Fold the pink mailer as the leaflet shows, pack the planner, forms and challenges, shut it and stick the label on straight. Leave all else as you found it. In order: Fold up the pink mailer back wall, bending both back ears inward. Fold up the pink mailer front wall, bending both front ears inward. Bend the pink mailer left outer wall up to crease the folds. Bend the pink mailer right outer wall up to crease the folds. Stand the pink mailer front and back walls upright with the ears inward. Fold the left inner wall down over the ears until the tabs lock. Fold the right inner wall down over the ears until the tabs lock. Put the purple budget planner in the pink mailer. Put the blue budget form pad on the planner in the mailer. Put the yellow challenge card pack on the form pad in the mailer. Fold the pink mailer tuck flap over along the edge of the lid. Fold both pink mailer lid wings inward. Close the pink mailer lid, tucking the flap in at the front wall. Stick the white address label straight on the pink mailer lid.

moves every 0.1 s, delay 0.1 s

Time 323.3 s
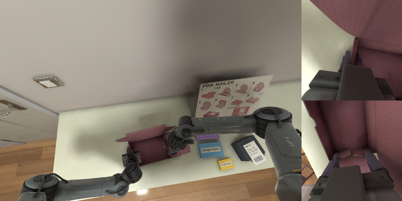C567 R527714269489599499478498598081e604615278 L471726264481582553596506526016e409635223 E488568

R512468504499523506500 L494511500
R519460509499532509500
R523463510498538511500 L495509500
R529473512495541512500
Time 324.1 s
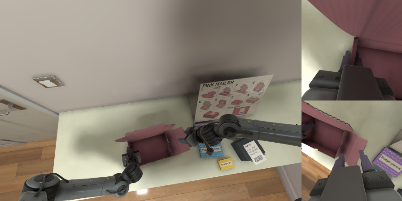C567 R548696279466594510571519568048e636596260 L470726265479582553596507527015e410635224 E488568

R539512520490537512500
R524507512494523507500
R507503504
hold
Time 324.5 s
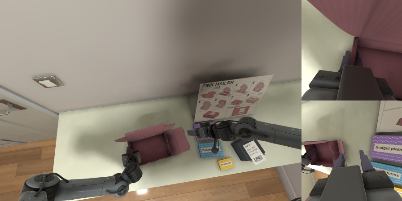C567 R561700286459590515589536529048e643589251 L470726265479582554596507527015e410635224 E488568

R500501499500500500500
R501504500
R502520508500497500500
R501534513500494500500
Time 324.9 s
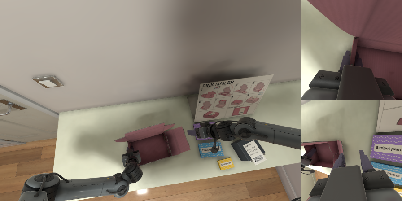C567 R561704287458590515588536531048e642592252 L470726265479582554596507527015e410635224 E488568

R489521506
R475498496
R468484492
R467480491e494503509
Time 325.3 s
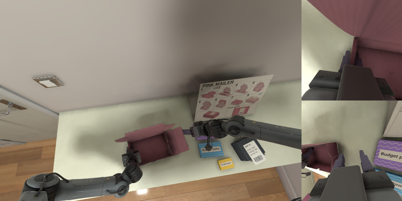C567 R552706287458590513587536534048e638598255 L470726265479582554596507527015e410635224 E488568

R464483490501500500500e491507511
R463490490502500501500
R463499490505500501500
R465506491509500500500
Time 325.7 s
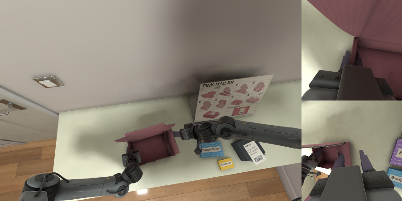C567 R538701284457589516587536535048e634601259 L470726265479582554596507527015e410635224 E488568

R468513491510501499500
R474518492510502498500
R481523494510503497500
R487528495510504495500e477529495
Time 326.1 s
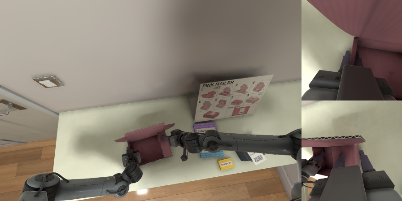C567 R524708280460586532589528537048e624616257 L470726265479582554596507527015e410635224 E488568

R496531496511505492500e475528495
R502531498512506490462e472528494
R504529498511507490500
R507525499510508489500
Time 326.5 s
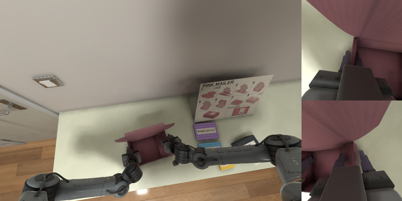C567 R523720279474583549594510532048e613628255 L470726265479582554596507527015e410635224 E488568

R508517499508508488500
R508509500505508487500
R511506502503509486500
R511506503503509485500
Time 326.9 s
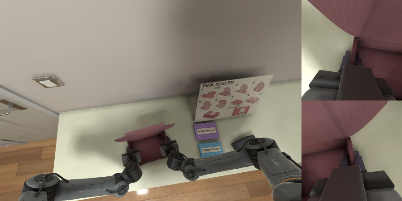C567 R525724279492582557597494522015e602635254 L469726265479582554596507527016e409635223 E488568

R505505502502507489500
hold
R503504503501503497500
R503503503500501499494
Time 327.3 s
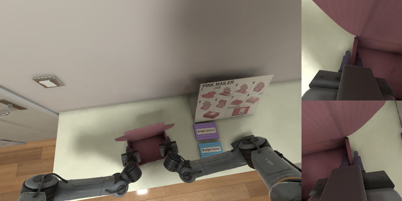C567 R525723279495581558597491520016e600635255 L469726265479582554596507526016e409635223 E488568

R503503503500501498500
R503503503500502497504
hold
hold
hold
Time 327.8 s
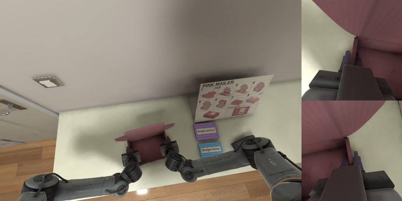C567 R525723279493581558597493522015e602635254 L469726265479582554596507527016e409635223 E488568

hold
hold
R504506502500503497508
R504509502500502497500
R504512502500502497500
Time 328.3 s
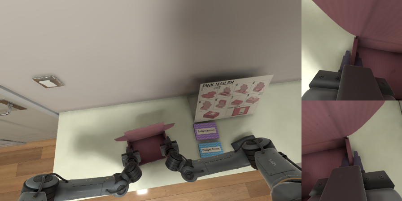C567 R525724279493581558597493522015e602635254 L469726265479582554596507527016e409635223 E488568

R505515502
R505518502
R505520502501501498500
hold
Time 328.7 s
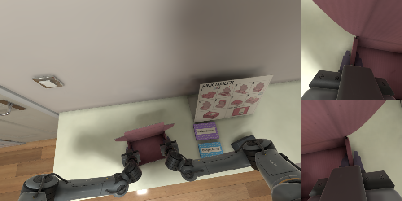C567 R525725279492582556597494522016e603635253 L469726265479582553596507527016e409635223 E488568

R505519503
hold
hold
hold
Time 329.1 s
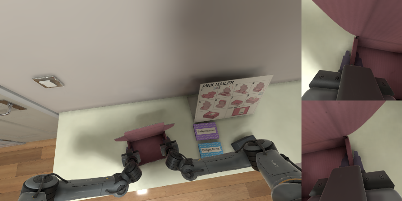C567 R525725279492583556597494523016e603635253 L469726265479582553596507527016e409635223 E488568

hold
R503502502502503497500e490502505 L498495497500497502500
R499491503 L496486498501495502500
R489486511502504498500 L487484509
